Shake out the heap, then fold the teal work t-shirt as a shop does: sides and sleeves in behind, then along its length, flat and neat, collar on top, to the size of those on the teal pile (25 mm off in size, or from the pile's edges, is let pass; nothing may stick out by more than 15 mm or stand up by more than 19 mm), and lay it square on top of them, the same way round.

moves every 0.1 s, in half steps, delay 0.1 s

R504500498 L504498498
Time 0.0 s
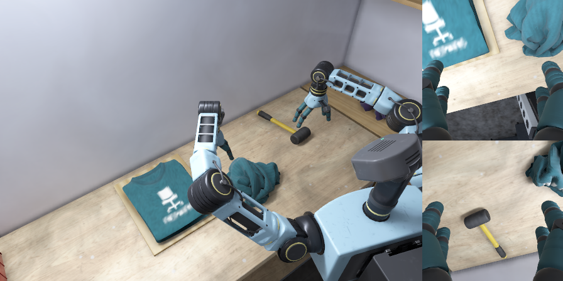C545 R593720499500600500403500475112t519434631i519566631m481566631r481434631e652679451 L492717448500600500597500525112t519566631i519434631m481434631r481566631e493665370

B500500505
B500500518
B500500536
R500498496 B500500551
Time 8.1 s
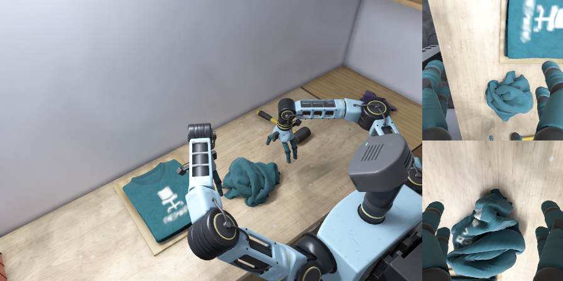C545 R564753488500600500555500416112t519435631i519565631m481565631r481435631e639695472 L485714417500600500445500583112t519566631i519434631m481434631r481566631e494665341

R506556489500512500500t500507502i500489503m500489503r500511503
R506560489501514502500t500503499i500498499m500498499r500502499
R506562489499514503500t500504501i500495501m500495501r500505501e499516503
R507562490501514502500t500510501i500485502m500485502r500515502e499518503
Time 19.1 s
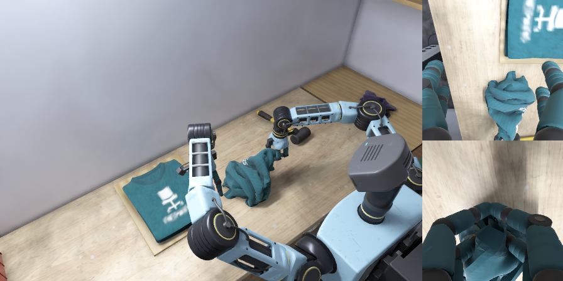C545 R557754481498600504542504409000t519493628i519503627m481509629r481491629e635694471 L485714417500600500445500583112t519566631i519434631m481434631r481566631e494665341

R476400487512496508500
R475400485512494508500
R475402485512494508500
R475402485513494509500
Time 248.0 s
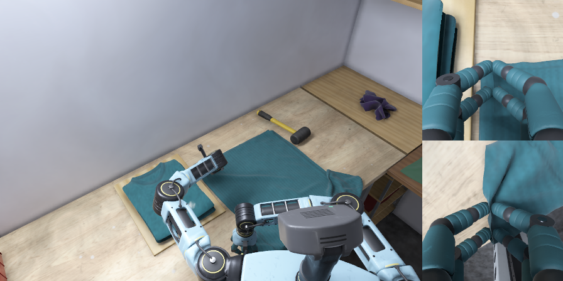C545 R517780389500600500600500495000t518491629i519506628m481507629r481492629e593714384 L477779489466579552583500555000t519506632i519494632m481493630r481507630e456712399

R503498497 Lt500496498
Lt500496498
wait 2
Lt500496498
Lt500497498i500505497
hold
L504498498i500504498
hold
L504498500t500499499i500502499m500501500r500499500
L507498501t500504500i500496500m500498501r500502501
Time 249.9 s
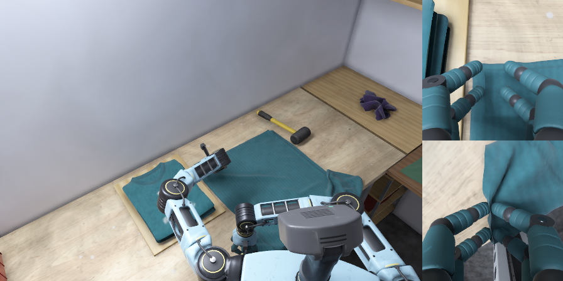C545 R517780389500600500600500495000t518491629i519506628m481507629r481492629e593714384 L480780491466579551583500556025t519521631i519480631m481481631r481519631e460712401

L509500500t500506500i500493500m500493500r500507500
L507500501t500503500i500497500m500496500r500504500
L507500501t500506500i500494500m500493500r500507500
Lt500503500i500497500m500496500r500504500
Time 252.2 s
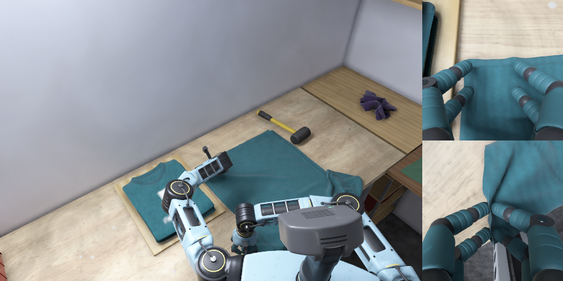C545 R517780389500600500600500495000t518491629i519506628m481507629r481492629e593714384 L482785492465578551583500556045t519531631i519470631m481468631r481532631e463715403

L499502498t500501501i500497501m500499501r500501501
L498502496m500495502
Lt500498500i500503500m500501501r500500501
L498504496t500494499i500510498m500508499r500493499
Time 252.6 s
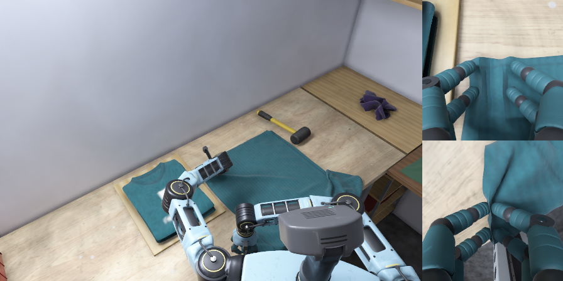C545 R518780389500600500600500495000t518491629i519506628m481507629r481492629e593714384 L482785492466579551583500556040t519529631i519472631m481475631r481526630e463715403

Lt500489497i500517495m500514496r500486496
Lt500499500i500499500m500499500r500500501
Lt500500501i500498501m500500501r500501501
Li500494502m500494502r500504502
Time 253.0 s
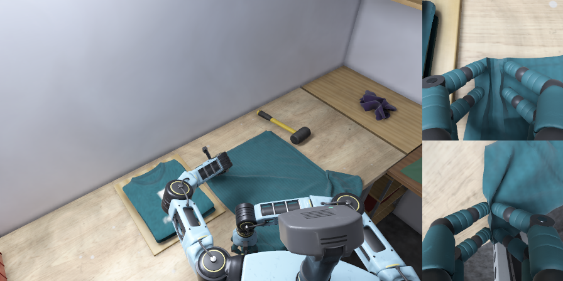C545 R517780389500600500600500495000t518491629i519506628m481507629r481492629e593714384 L481786492466579551583500556021t519521630i519483628m481482629r481520629e463715402

L499504498i500497501m500495502r500504502
Lt500499500i500500501m500499501r500501501
L499504498t500494498i500508498m500507499r500494499
L497504497t500489496i500516495m500515495r500486496
Lt500487496i500520493m500519493r500481494
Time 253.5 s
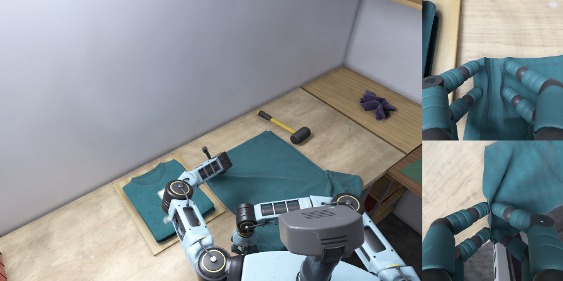C545 R518780389500600500600500495000t518491629i519506628m481507629r481492629e593714384 L481785492466579551583500556026t519522631i519479631m481481630r481520630e463715402

Lt500489497i500516494m500517494r500482494
Lt500492498i500511496m500513495r500486495
Lt500508504i500487506m500490504r500508504
Lt500507504i500488506m500491504
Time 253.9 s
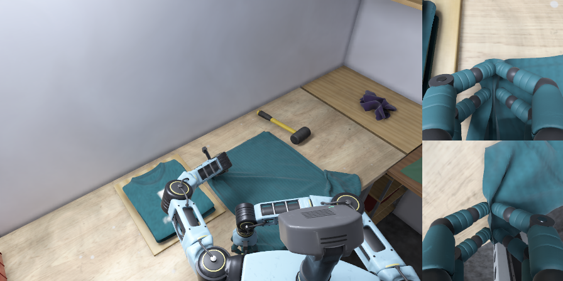C545 R518780389500600500600500495000t518491629i519506628m481507629r481492629e593714384 L481786492466579551583500556000t519509627i519496625m481491628r481511628e462715402

L499504498t500504503i500494504m500498502r500501502
L499506498t500500501i500498502m500499502r500502502
L499506498t500496499i500505499m500504499r500496499
Lt500490496i500515494m500515494r500486495
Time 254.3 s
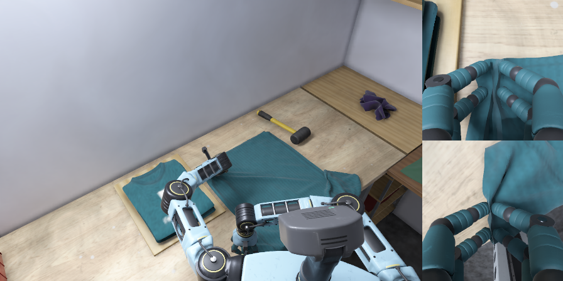C545 R518780389500600500600500495000t518491629i519506628m481507629r481492629e593714384 L481785492466578552583500556011t519515631i519487630m481487630r481514630e462715402

Lt500485493i500521489m500522489r500478490
L499506498t500490496i500515493m500517493r500483493
L498506496t500489495i500516491m500521489r500479489
Lt500488494i500518489m500524487r500476487
L498506496t500488494
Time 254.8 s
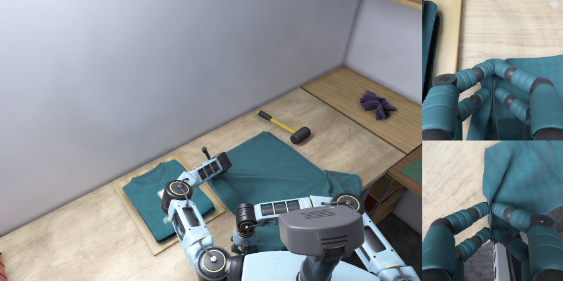C545 R518780389500600500600500495000t518491629i519506628m481507629r481492629e593714384 L481786492466578552583500556000t519507628i519497627m481491629r481510629e462715402

Li500517490m500523487r500476488
Lm500522488r500477488
hold
Lt500489495i500516491
Lr500478489
Lm500521489
Li500516491
Lt500490495i500515491r500479489
Li500515492m500520490r500479490
hold
Lt500490496i500514492r500480490
Lt500491496m500519490
Lr500480491
Li500513493m500518491r500481491
hold
Lt500492497i500512494m500517492r500482492
hold
hold
Lt500491496r500481492
Lt500487493i500519489m500524487r500475487
Lt500482490i500525483m500530481r500469481
L497506497i500526482m500531480r500468480
Lt500482490
hold
hold
hold
hold
hold
hold
hold
hold
hold
hold
hold
hold
hold
hold
hold
hold
hold
hold
hold
hold
hold
hold
hold
hold
hold
hold
hold
hold
hold
hold
hold
hold
hold
hold
hold
hold
hold
hold
hold
hold
hold
hold
hold
hold
hold
Lt500483491i500524484m500529482r500470482
Lt500486492i500521486m500526484r500473484
Lt500483490i500525483m500530481r500469481
Lm500530480r500468480
Lt500482490i500525482
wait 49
L497502497
L494496496
L494490496
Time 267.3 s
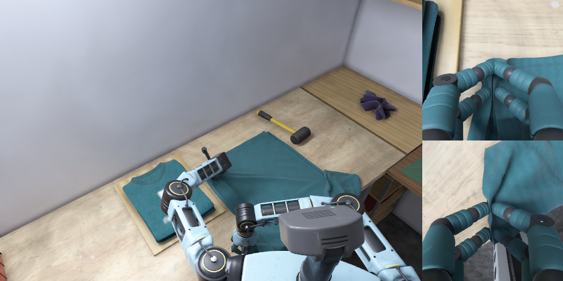C545 R518780389500600500600500495000t518491629i519507629m481507629r481492629e593714384 L481785492466579551583500556000t519506629i519497628m481491629r481510629e462715402

L493484494m500531480
L495480494t500500502i500498503m500496501r500504501
L495478494
L496478495t500499502i500499503m500497501r500504501
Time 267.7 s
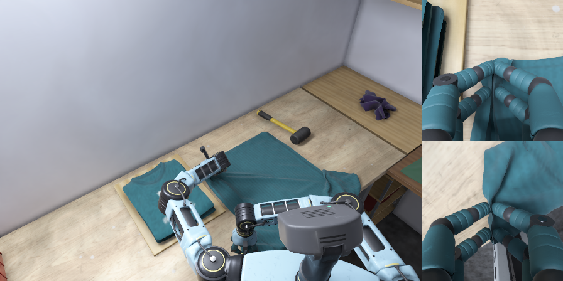C545 R517780389500600500600500495000t518491629i519507629m481507629r481492629e593714384 L479783491466579551583500556000t519507630i519495629m481490630r481511630e460714401

L496478495t500496500i500503501r500502501
L496480495t500495500i500505500m500499501
L497484495t500494500i500506500
L498488496t500495498i500505498m500502499r500497499
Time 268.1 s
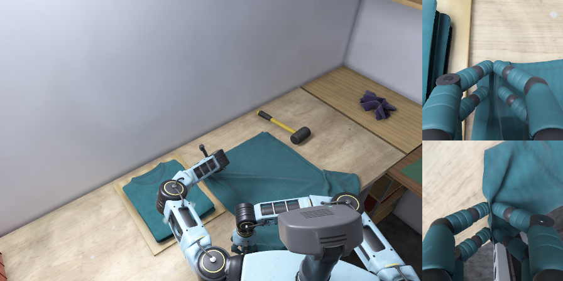C545 R517780389500600500600500495000t518491629i519507629m481507629r481492629e593714384 L478780491465578551583500556000t519507632i519494632m481488631r481514631e459713400

Lt500486493i500520490m500518493r500482493
Lt500479487i500530479m500530483r500470484
Lt500485491i500523485m500520490r500481490
Lt500492495i500513492m500506497r500494497
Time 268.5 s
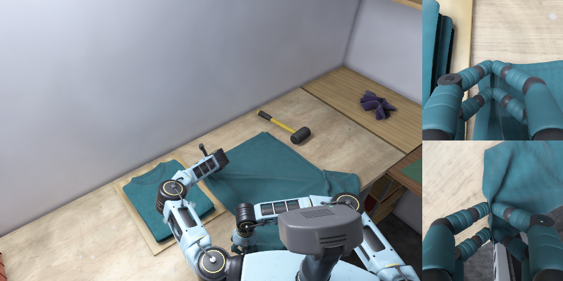C545 R517780389500600500600500495000t518491629i519507629m481507629r481492629e593714384 L478779491465579551583500556000t519505631i519495632m481495629r481506628e458712400

Lt500498498i500505497m500498501r500502501
Li500504498r500502501
Lt500498498i500504497
hold
L503498497t500498499
L503498497502502499500t500501500i500500499m500498500r500501500
L503500497t500509500i500492500m500493501r500506501
L503500497501502497500t500512500i500488500m500491501r500507501
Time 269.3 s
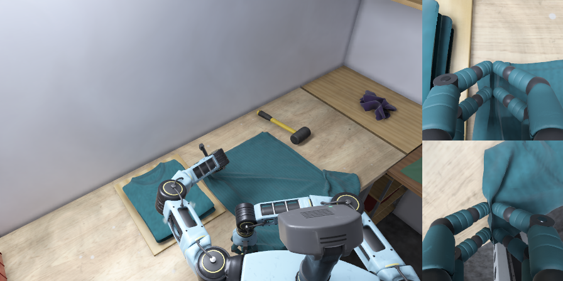C545 R517780389500600500600500495000t518491629i519507629m481507629r481492629e593714384 L478779491466578552583500555000t519507631i519493631m481492630r481509630e458712400

L503502497501502497500t500511500i500488500m500491501r500508501
L505500497501502497500t500507501i500492501m500493501r500506501
L505500497501502497500t500506501i500493501m500493501r500507501
L505500497501502497500t500504500m500495500r500505500
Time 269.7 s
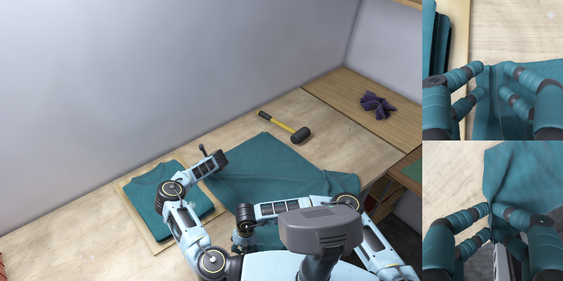C545 R517780389500600500600500495000t518491629i519507629m481508629r481492629e593714384 L479780491468579553584498554022t519519631i519481631m481483631r481517631e457713400

L503502497501502497500t500505500i500494500m500493500r500507500
L503502497m500495500
L503500497502502499500t500503500i500496500m500496500r500504500
L504500498502502499500i500498500
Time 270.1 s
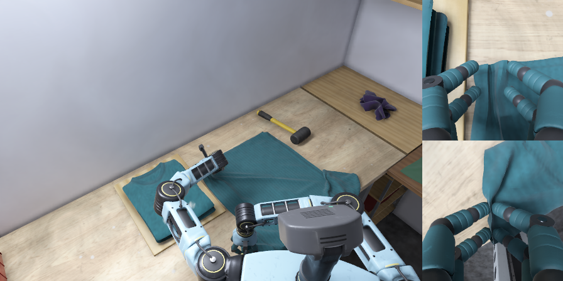C545 R517780389500600500600500495000t518491629i519507629m481508629r481492629e593714384 L479780491469579553584497554033t519525631i519475631m481476631r481524631e457713399

hold
hold
L503498497
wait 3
L499498498t500499500i500501500
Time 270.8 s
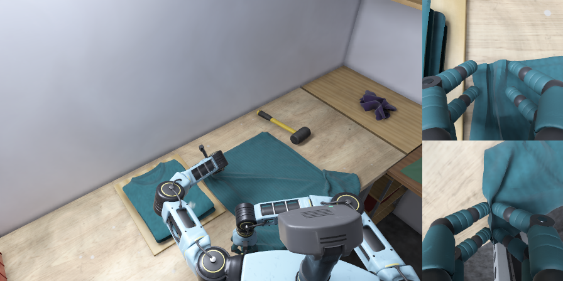C545 R517780389500600500600500495000t518491629i519507629m481508629r481492629e593714384 L479780491470579554585496553035t519526631i519474631m481475631r481525631e457713399

L498500496m500501500r500499500
L496504495t500496499i500507498m500507498r500493498
L494510496t500497500i500503500m500503500r500497500
L494512496t500495499i500509498m500508498r500492498
L497514497t500501500i500499500m500499500r500501500
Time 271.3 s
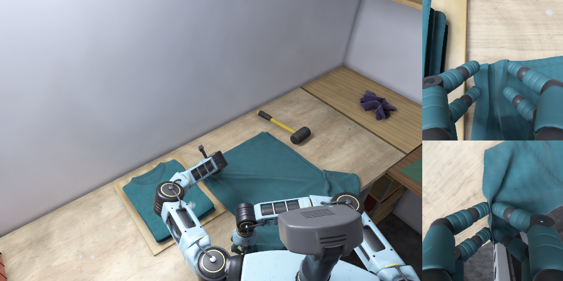C545 R517780389500600500600500495000t518491629i519507629m481508629r481492629e593714384 L479781491470579554585496553029t519523631i519478630m481479630r481521630e456713399

L498514496t500500501i500499501m500499501r500501501
L501516497t500501501i500497501r500503501
L501512497
L503510497
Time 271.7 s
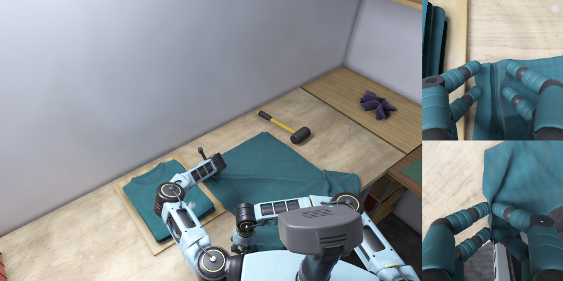C545 R517780389500600500600500495000t518491629i519507629m481508629r481492629e593714384 L478784490470579554585496553028t519522631i519478631m481479631r481521631e457714399

hold
hold
hold
hold
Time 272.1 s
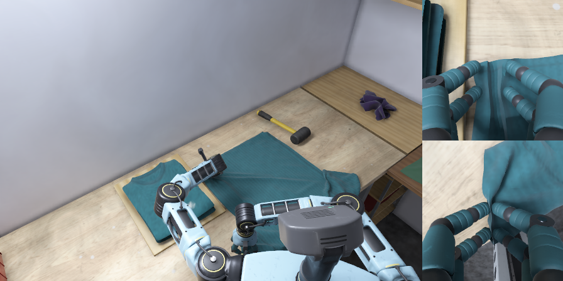C545 R517780389500600500600500495000t518491629i519507629m481508629r481492629e593714384 L478785490470578554585496553028t519522631i519478631m481479631r481522631e457715399

Lt500499500i500501500r500499500
hold
Lt500498500i500502500m500502500r500498500
Lt500494498i500508498m500509498r500492498
L501504497t500490496i500515495m500516495r500485495
Lt500489496i500517494m500518494r500484494
Lt500492498m500515495r500487496
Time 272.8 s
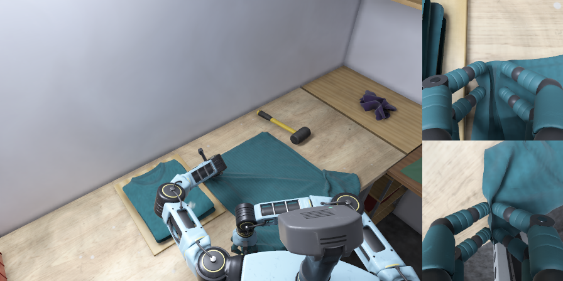C545 R517780389500600500600500495000t518491629i519507629m481508629r481492629e593714384 L478785490470579554585496553010t519514629i519488629m481487629r481513629e457715399

Lt500494499i500508498r500490497
Lt500497500i500503500r500491498
Lt500496499i500504499m500510496r500490496
Lt500496499i500505498m500511496r500489496
L499502498t500493498i500509496m500515494r500485494
Lt500494498
Li500507497m500514494r500486494
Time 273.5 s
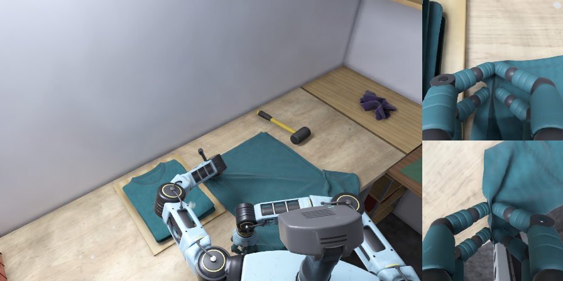C545 R518780389500600500600500495000t518491629i519507629m481508629r481492629e593714384 L478786490470579554585496553000t519508628i519496627m481490629r481510629e457715399

Lt500494498i500508497m500514494
Lt500490496i500514493m500520490r500480490
L499502498500500500500r500479490
hold
Lt500491496i500512493m500519491r500481491
Lt500492496i500511494m500518492r500482492
Lt500491496i500513494m500519491r500480491
L500504500t500484491i500522485m500529482r500471482
Lt500483490i500524484m500530480r500469480
Lt500483490m500531480r500469480
Lt500483490
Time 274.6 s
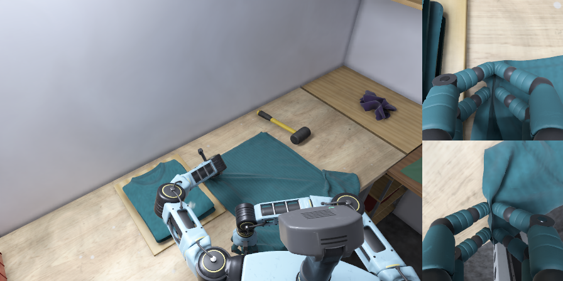C545 R518780389500600500600500495000t518491629i519507629m481508629r481492629e593714384 L478785490470579554585496553000t519507628i519497627m481491629r481510629e457715399

hold
hold
hold
hold
hold
hold
hold
hold
hold
hold
hold
hold
hold
hold
hold
hold
hold
hold
hold
hold
hold
hold
hold
hold
hold
hold
hold
hold
hold
hold
hold
hold
hold
Rm500470480
Rr500528481
hold
hold
hold
hold
hold
hold
hold
hold
hold
hold
Lt500487493i500519488m500526485r500474485
Lt500484491i500522485m500529482r500470482
Lt500483490i500523484m500530480r500469480
Li500524484m500531480
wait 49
L499502498
L499500498
L497498499
hold
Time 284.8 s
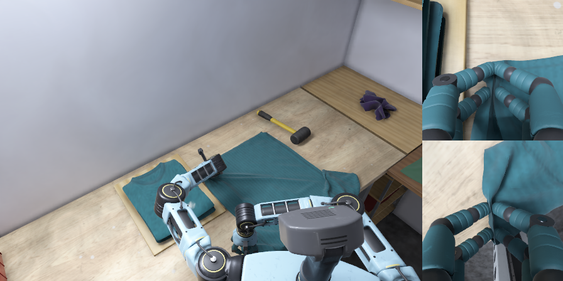C545 R518780389500600500600500495000t518491629i519507629m481508629r481494629e593714384 L478785490470579554585496553000t519507628i519497627m481491629r481510629e457715399

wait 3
L501498497
hold
L501496497t500501503i500497504m500496502r500504502
L501494497
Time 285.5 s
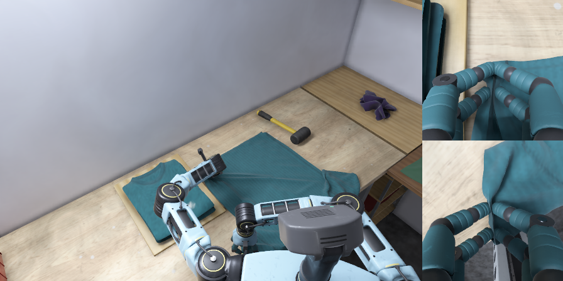C545 R517780389500600500600500495000t518491629i519507629m481508629r481494629e593714384 L478785490470579554585496553000t519507628i519497627m481491630r481510630e457715399

L501492497t500500502i500498503r500503501
L501492497t500496500i500503501
Lt500494500i500504500
L502494499i500505500
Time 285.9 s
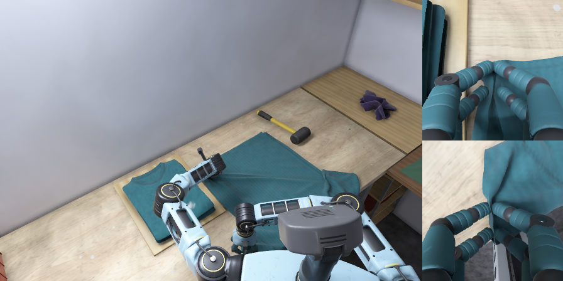C545 R517780389500600500600500495000t518491629i519507629m481508629r481494629e593714384 L477784490470579554585496553000t519507632i519494631m481487631r481514631e456715399

Lt500493499i500506499
L501494497t500489494i500516492m500515494r500486495
L501492497t500481488i500528482m500528485r500473486
L501490497t500474483i500537472m500535477r500466478
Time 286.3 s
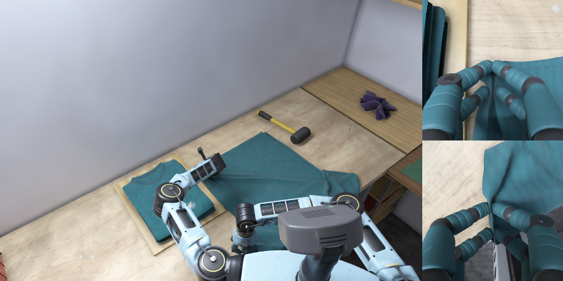C545 R517780389500600500600500495000t518491629i519507629m481508629r481494629e593714384 L477784491470579554585496553000t519505632i519494632m481491630r481511630e456714399

L501488497t500475484
L501486497m500532478
L501484497
L501482497
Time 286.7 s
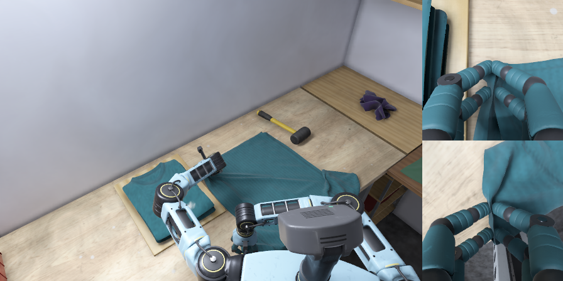C545 R517780389500600500600500495000t518491629i519507629m481508629r481494629e593714384 L477782491470579554585496553000t519504631i519495632m481492630r481510630e456714399

L501480497
L501478497
L501478497
L503482497
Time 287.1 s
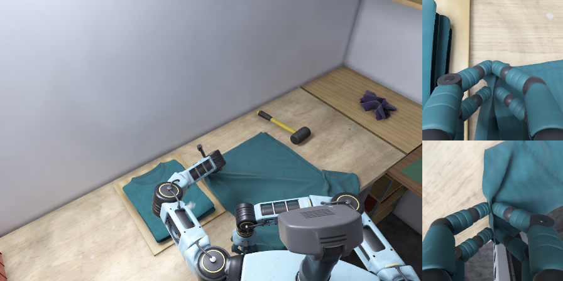C545 R517780389500600500600500495000t518491629i519507629m481508629r481494629e593714384 L477779491470579554585496553000t519504631i519495632m481492630r481510630e455713398

L503486497
L503490497e503492503
L501492497
hold
